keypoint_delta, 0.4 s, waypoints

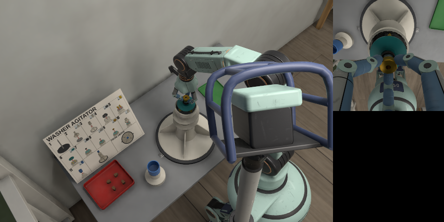R 31 1110 740, 0 100 1, 98 0 20, 23, tips 0 -19 146, 17 9 146, -17 10 146. Base. Camera 1463, -4 85 52, 100 5 0

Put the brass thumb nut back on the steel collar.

R499499501508500526491501473t500499500i501500500m499500500 B500500500
